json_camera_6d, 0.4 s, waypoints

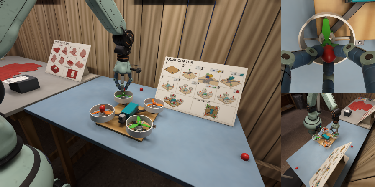R -96 -30 706, -7 89 45, -83 20 -52, 18, tips 0 -17 146, 15 9 146, -14 8 146. Base. Camera 406, 7 -89 -45
{"arm": {"position": [-0.096, -0.030, 0.706], "rotation": [0.550, 0.407, -0.729, -0.833, 0.196, -0.518], "gripper": 0.018, "thumb": [0.000, -0.017, 0.146], "index": [0.015, 0.009, 0.146], "middle": [-0.014, 0.008, 0.146]}, "base": [0.000, 0.000, 0.000]}

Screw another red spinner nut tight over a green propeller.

{"arm": {"position": [-0.090, -0.028, 0.707], "rotation": [0.585, 0.394, -0.709, -0.809, 0.218, -0.546], "gripper": 0.003, "thumb": [0.000, -0.002, 0.139], "index": [-0.003, -0.001, 0.136], "middle": [0.004, -0.002, 0.135]}, "base": [0.000, 0.000, 0.000]}
